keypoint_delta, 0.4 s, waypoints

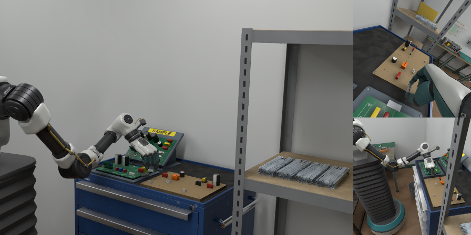R -92 543 1804, 13 98 12, 82 -4 -57, 13, tips 15 26 125, 15 64 126, 7 44 67, -10 41 60, -22 40 55. Base. Camera 590, 0 18 98, 100 -3 0

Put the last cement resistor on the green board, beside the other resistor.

R442508540510500493489501508t501507499i501493498m499500500r500500500l501499499 B500500500
